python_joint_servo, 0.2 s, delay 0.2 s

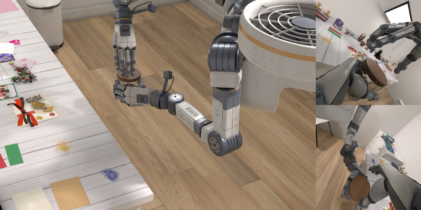R joints 101 31 -109 84 -42 65 103, 416 -38 199, -1 0 -100, -42 91 0, 96, tips 15 -12 123, 21 106 124, 4 106 125, -13 107 122, -28 104 102. L joints -10 4 -40 99 95 29 -10, 434 -57 113, 66 -75 -9, -75 -66 0, 63, tips 15 0 125, 21 -78 125, 4 -77 126, -12 -82 122, -28 -88 109. Torso joints 558. Camera -94 1390 1062, 22 -80 -56, -95 -30 5
right.servo_j([1.759, 0.544, -1.911, 1.469, -0.731, 1.139, 1.795])
right.gripper.move(0.096)
right.move_thumb(0.015, -0.012, 0.123)
right.move_index(0.021, 0.106, 0.124)
right.move_middle(0.004, 0.106, 0.125)
right.move_ring(-0.013, 0.107, 0.122)
right.move_little(-0.028, 0.104, 0.102)
left.servo_j([-0.175, 0.061, -0.697, 1.734, 1.649, 0.500, -0.175])
left.gripper.move(0.063)
left.move_thumb(0.015, 0.000, 0.125)
left.move_index(0.021, -0.078, 0.125)
left.move_middle(0.004, -0.077, 0.126)
left.move_ring(-0.012, -0.082, 0.122)
left.move_little(-0.028, -0.088, 0.109)
torso.move(0.558)

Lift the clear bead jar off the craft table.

right.servo_j([1.711, 0.533, -1.919, 1.432, -0.744, 1.126, 1.754])
left.servo_j([-0.177, 0.062, -0.695, 1.737, 1.653, 0.498, -0.180])
left.gripper.move(0.048)
left.move_thumb(0.013, -0.032, 0.125)
left.move_index(0.021, -0.058, 0.121)
left.move_middle(0.004, -0.065, 0.122)
left.move_ring(-0.013, -0.075, 0.121)
left.move_little(-0.027, -0.085, 0.110)
